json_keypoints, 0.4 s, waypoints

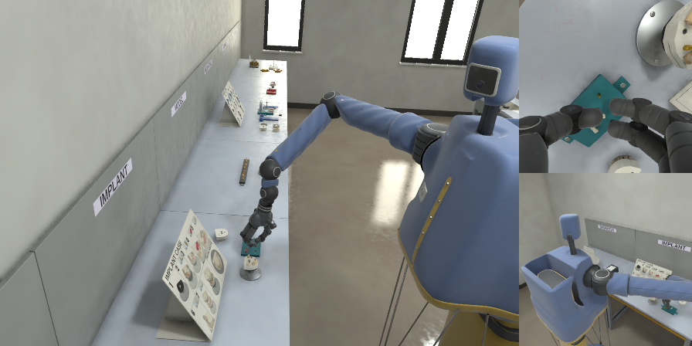R 675 -429 54, 21 2 -98, 74 65 17, 6, tips 0 -15 159, 15 13 160, -15 14 160. Base. Camera 608 1045 1139, 3 -89 -45, -100 -6 4
{"arm": {"points": [650.1, -431.8, 171.1, 665.3, -437.7, 51.5, 684.5, -420.8, 55.9], "thumb": [0.0, -14.9, 158.9], "index": [15.2, 13.4, 159.9], "middle": [-15.2, 13.7, 160.1]}, "base": [0.0, 0.0, 0.000]}

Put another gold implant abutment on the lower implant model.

{"arm": {"points": [649.7, -433.1, 148.1, 665.2, -439.3, 28.5, 684.4, -422.3, 33.0], "thumb": [0.0, -15.0, 159.0], "index": [15.2, 13.0, 159.8], "middle": [-15.2, 13.8, 160.2]}, "base": [-0.1, 0.0, -0.001]}
